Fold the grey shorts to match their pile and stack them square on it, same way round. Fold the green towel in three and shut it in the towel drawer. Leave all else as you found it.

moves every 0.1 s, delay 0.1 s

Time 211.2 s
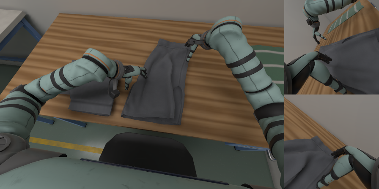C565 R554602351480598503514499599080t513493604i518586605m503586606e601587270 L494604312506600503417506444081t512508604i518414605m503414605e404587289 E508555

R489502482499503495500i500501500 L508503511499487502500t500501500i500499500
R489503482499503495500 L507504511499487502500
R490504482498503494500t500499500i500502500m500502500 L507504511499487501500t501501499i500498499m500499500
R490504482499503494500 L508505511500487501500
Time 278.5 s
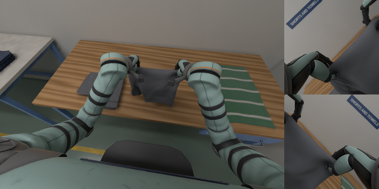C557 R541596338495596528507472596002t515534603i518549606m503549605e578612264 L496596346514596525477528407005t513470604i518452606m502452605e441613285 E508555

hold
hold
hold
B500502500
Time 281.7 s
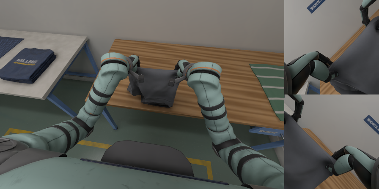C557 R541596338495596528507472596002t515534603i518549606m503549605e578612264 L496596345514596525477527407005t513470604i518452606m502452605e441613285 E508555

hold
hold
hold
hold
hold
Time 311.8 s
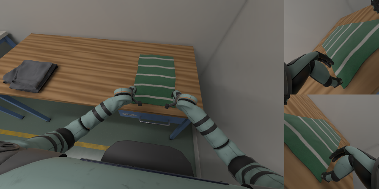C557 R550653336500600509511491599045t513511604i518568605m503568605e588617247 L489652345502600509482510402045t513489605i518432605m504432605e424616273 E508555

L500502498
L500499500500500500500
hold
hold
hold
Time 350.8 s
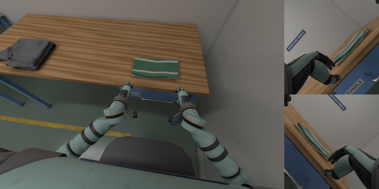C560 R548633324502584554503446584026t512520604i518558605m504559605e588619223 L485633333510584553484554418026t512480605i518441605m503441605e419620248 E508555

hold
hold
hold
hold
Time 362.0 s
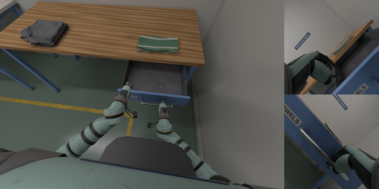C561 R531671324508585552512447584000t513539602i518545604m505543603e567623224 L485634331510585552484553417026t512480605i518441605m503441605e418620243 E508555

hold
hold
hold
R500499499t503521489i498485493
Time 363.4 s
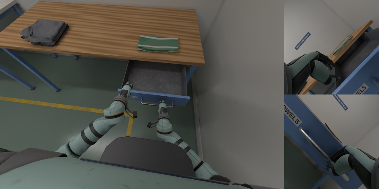C561 R531671324508585552512447584003t513533603i518550604m505547603e567623224 L485634331510585552484553417026t512480605i518441605m503441605e418620243 E508555

Rt500492502i500505501m499507502
Rm499507501
Rt500494501i499504500
hold
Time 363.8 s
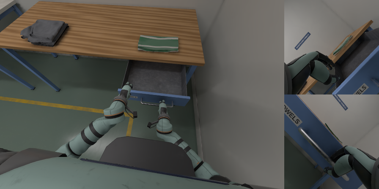C561 R531671324508585552512447584016t513525604i518554605m504554605e567623224 L485634331510585552484553417026t512480605i518441605m503441605e418620243 E508555

hold
Ri500501500m500501500
Rt500496500i500504500m500504500
hold
hold
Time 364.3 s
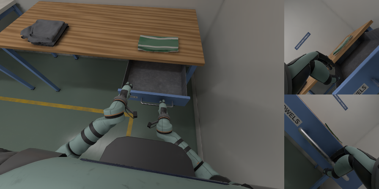C561 R531671324508585552512447584023t513522604i518558605m504558605e567623224 L485634331510585552484553417026t512480605i518441605m503441605e418620243 E508555

R500498499
R500492495
R499485491t500499500
R499482489
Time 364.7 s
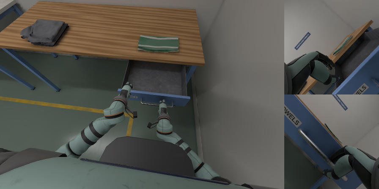C561 R531669323508585552512447584027t513520604i518559605m504560605e567623223 L485634331510585552484553417026t512480605i518441605m503441605e418620243 E508555

R499482489i500501500
R499481489
R499482489
R500488493
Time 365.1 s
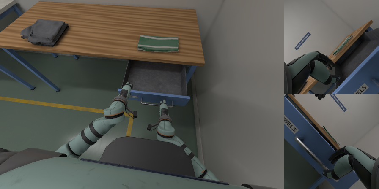C561 R530661318507585552512447584028t513519604i518560605m504560605e568623217 L485634331510585552484553417026t512480605i518441605m503441605e418620243 E508555

R500495497
R500498499
hold
R500498500t500498500i500501500m500502500 Lt500502500i500498500m500498500
R502489500499500500500 L500498500499500500500
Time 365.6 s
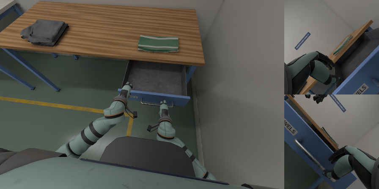C561 R530659317508585552512447584028t513519604i518560605m504560605e568623215 L485634331510585552484553417026t512480605i518441605m503441605e418620243 E508555

R504478500497500500500i500501500e506499500 L501498500498500500500
R506474499496499501500t500497500i500503500m500503500 L501497501497500501500t500503500i500498500m500497500
R507474500495498501500t500498500i500502500m500502500 L501496503497500501500t500502500m500499500
R508474501495498500500t500496500i500504500m500504500 L502496504497499501500t500504500i500497500m500497500
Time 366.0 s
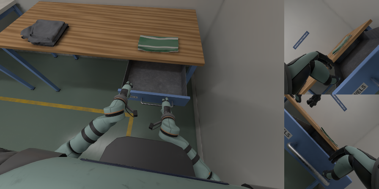C560 R532651317506587548512451587033t513516604i518563605m504563605e570623215 L485634332509587549484550415031t512482604i518439605m503439605e419620245 E508555

R509475501496499500500t500498500i500501500m500501500 L501495505497499501500t501501500i500499500m500499500
R511474506495499501500t500496500i500503500m500503500 L501494508495499501500t501504500i500496500m500496500
R514473513492499501500t500498500i500501500m500501500 L502493511492499501500t500501500i500499500m500499500
R517473521491498500500t500497500i500504500m500504500e508500533 L503492515490500501500t500505500i500495500m500495500
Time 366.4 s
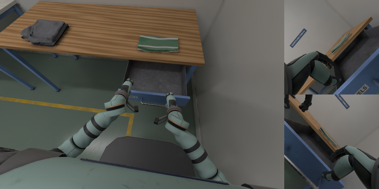C560 R537640319504591541510459591039t512513604i518565605m504565605e572623217 L486632335508590543484544411037t513485604i518436605m503436605e422620249 E508555

R519474529491498500500t500499500i500501500m500501500e515496545 L503491519490500502500t500501500i500499500m500499500
R519478534491499501500t500497500i500504500m500504500e512493548 L504491522491499502500t500505500i500495500m500495500
R517484535491499501500t500498500i500501500m500501500e505491545 L504493523491499501500t500501500i500499500m500499500
R513490534493499501500t500497500i500503500m500503500 L504495523492499501500t500504500i500496500m500496500
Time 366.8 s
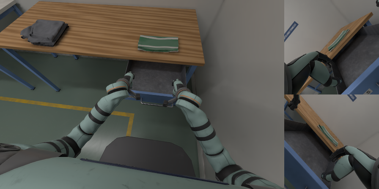C561 R545631332502596527508473596045t512511604i518568605m504568605e576621235 L487629343505596529484530406044t513489605i518433605m503432605e429620259 E508555

R509494533495499501500i500501500m500501500 L503496524495499501500t500501500i500499500m500499500
R507497533496500500500t500498500i500502500m500502500 L503497527496499501500t500503500i500497500m500497500
R507498534497500500500 L504498529496500501500i500499500m500499500e509489530
R507498536497499500500t500498500i500502500m500502500 L505498531496500501500t500502500i500498500m500498500e508486531
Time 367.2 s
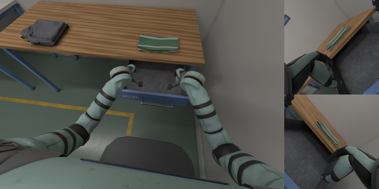C561 R549629347501598519507481598049t512508604i518570605m504570605e576617251 L489629355503598520485520403048t512491605i518430605m503430605e436617271 E508555

R508498537497499500500 L505498534496499500500e511484531
R507498538497500500500 L505497536496499500500t500502500i500498500e512481532
R506498538497500500500 L505497535496500501500i500499500e508478534
R504498525 L503497524e503483524
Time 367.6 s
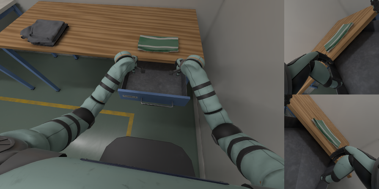C561 R552629362501599514506486599052t512507604i518571605m504572605e576608266 L491629368502599514485514402051t512492605i518429605m503429605e441610284 E508555

R501498508500500500500 Le500493509
hold
hold
hold
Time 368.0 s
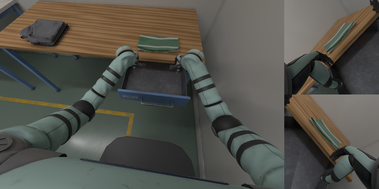C561 R553629368501599512506488599052t512507604i518572605m504572605e576604272 L492628374502599512485512402052t512493605i518428605m503429605e442606290 E508555

hold
R500500501 L500500501
R500500500 L500500500
R500499499 L500499499
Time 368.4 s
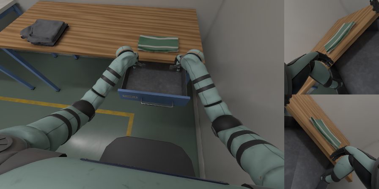C561 R553629369501599512506488599052t512507604i518572605m504572605e576604272 L492629374502599512485512402053t512493605i518428605m503429605e442606290 E508555

hold
hold
B502500500
B510500500
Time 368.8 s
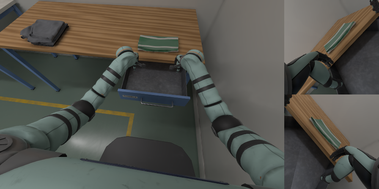C561 R553629369501599512506488599052t512507604i518572605m504572605e576604272 L492629375502599512485512402053t512493605i518428605m503429605e442606290 E508555

B523500500
B535500500
B545500500
B551500500
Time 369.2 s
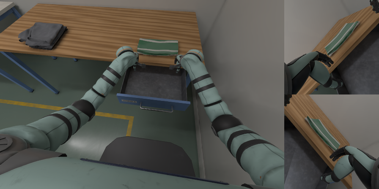C560 R553629370501599513506487599052t512507604i518572605m504572605e576604275 L492629376502599513485513402053t512494605i518428605m503429605e442606293 E508555

B553500500
B552500500
B547500501
B538500501
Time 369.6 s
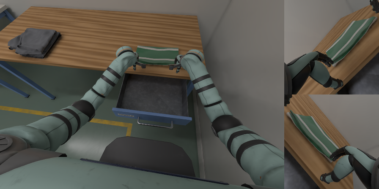C561 R553630368501599512506488599052t512507604i518572605m504572605e575604268 L492629374502599512485512402053t512494605i518428605m503429605e441606287 E508555

B526500500
B513500500
hold
hold
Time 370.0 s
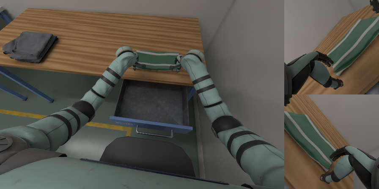C561 R553630367501599512506488599052t512507604i518572605m504572605e576604269 L492629373502599512485512402053t512494605i518428605m503429605e441606287 E508555

hold
hold
hold
hold
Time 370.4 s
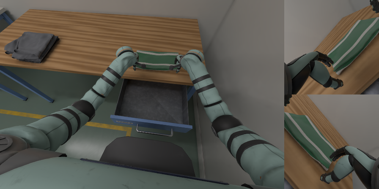C561 R553629369501599512506488599052t512507604i518572605m504572605e576604272 L492629375502599512485512402053t512494605i518428605m503429605e442606291 E508555

hold
hold
R500501505500500500500t501500500 L502502505500500500500t500499500i500501500
R500506514499500500500t501501500i500499500 L504507513499500500500
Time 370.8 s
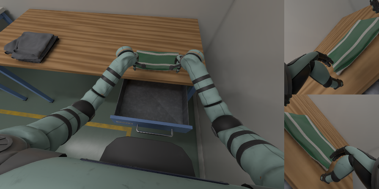C561 R553629369501599512506488599052t512507604i518572605m504572605e576604272 L492629374502599512485512402053t512494605i518428605m503429605e442606290 E508555

R500508516m500499500 L504508515498500500500t500495500i500503500m500502500
R501507514499500500500t500502500i500498500m500498500 L503508513t500498500i500501500
R501506509499500500500t500506500i500497500 L502507509499500500500t501494500i500504500m500503500
R500506505499500501500t500501500i500499500 L501505505t500501500i500501500m501500500
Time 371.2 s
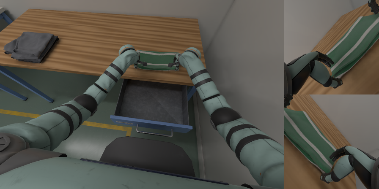C561 R554634375501600510506490599050t513508604i518570605m504571605e574600277 L494634381501600510485510402048t513491605i518430605m503430605e445602294 E508555

R500505502 L501505502t500501500i500499500
R500506500 L500506501i500498500m500499500
R500506500 L500506500500500500500i500499500
R500506500e503496504 L500507500
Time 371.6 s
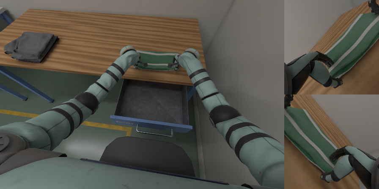C561 R554637377500600509506491599048t513509604i518569605m504570605e573599279 L494637383501600509485509402048t513491605i518430605m504430605e446601296 E508555

R500506500e505494504 L500506500
R500506500e503495504 L500506499
R500505499 L500505499
R500505499 L499505499
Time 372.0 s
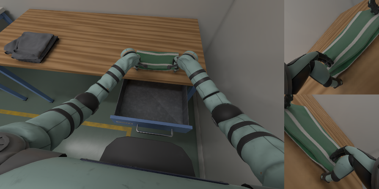C561 R553641378500600509506491599048t513509604i518569605m504570605e575597280 L494641383501600509485509402048t513491605i518430605m503430605e446601296 E508555

R500503499
hold
Ri500501500m500501501 L500501500
hold
hold
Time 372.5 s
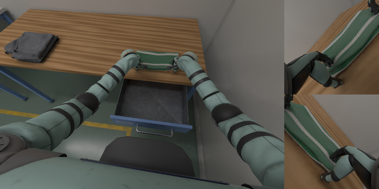C561 R554641378500600510506490599048t513509604i518569605m504570605e575597280 L494641384501600510485510402048t513491605i518430605m503430605e447601296 E508555

R500501500t500502500i500498500m500498501 Lt500498500i500503500m500502501
R500501501t500506500i500496500m500498500 L500501501t500494500i500504500m500502500
R500501501t500502500i500498500 L500501502t500498500i500502500
R500502501t500504500i500497500m500499500 L500501501t500496500i500505500m500505500
R500501501500500500500t501513498i500491499m500495500 L500500501500500500500i500502500m500500501
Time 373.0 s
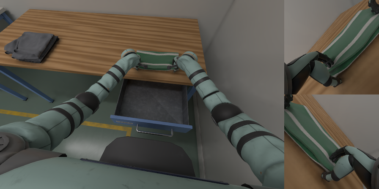C561 R554641379500600510506490599043t513512605i518567605m504568605e575597281 L495641384501600510485510402043t513488605i518432605m503432605e447600297 E508555

R500501501t500504500i500496500m500496501 L500500501t501489498i500507499m500503500
R500501501t500502500i500496500m500496501 L500501501t500497500i500504500m500503500
R500501500t500504500i500496500m500499500 L500501501500499500500t500495499i500504500m500502500
R500501500500500500500t501518496i500488498m500495499 L500500501t501486496i500511498m500506499
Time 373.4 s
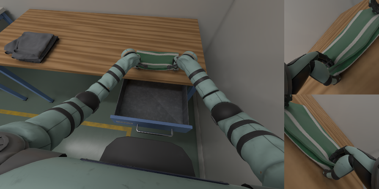C561 R554641380500599510506490599032t513518604i518563605m504563605e574596281 L495641385502599510485510402033t513481604i518436605m503436604e447600297 E508555

R500501501t502529490i499481495m500491498 L500500501500500500500t502473491i499519495m500509498
R500501501t503528489i499480494m500489498 L500500501t503473490i499520495m500510498
R500501500t502520491i500483494m500491498 L499500501t502480492i499516495m501509498
R501501500500500500500i500484494m500492498 L499500501500500500500t501485494i500515496m501508499
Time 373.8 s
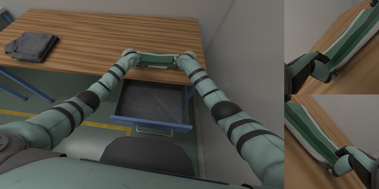C561 R554641381500599511506489599006t514536600i517554603m504556603e574596282 L495641386502599511485511402007t515465600i517446603m503444603e448600297 E508555

R501501500t502517492m500492498 L500500501t501484493i500516495m500508499
R500501500i499483494m500492498 L500500501t501483492i500516494m500508498
R500501501t502518491m500492498 L500501502500500500500t501482491i499517493m500508498
R501502502500500500500t502519491i499482494m500491498 L500501502t501481491i499518493m500508498
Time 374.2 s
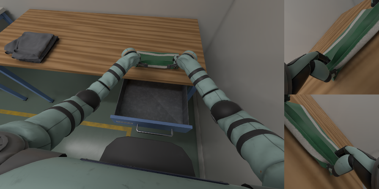C561 R554641381500599511506489599004t514536601i518553604m503554604e574595282 L495641387502599511485511402004t515464601i517448604m503448603e448599298 E508555

Rt502520490i499482493 L500501501
R501501501m501491497 L499501502501500500500t502480490i501519493m500508497
R501502502500500499500t502521489i499481492 L499501502m501508497
R500502502m501491496 L499501502t503479489i502519492
